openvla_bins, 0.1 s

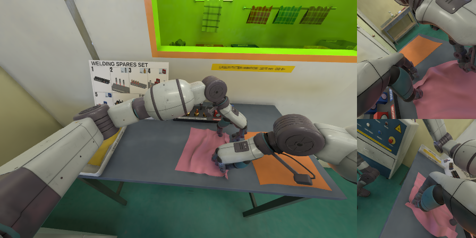R 175 191 461, -1 70 72, -98 -14 13, 0, tips 15 54 152, 27 59 153, 5 64 155. L 234 78 566, 1 70 72, -96 -20 20, 42, tips 21 -27 153, 30 -89 155, 6 -89 154. Base. Head 5 45. Camera 485, 0 -71 -71

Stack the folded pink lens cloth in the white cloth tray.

128 128 128 128 128 128 0 128 128 128 128 128 128 128 128 128 130 128 129 128 128 128 89 128 128 128 128 128 128 128 128 128 128 128 128 128 128
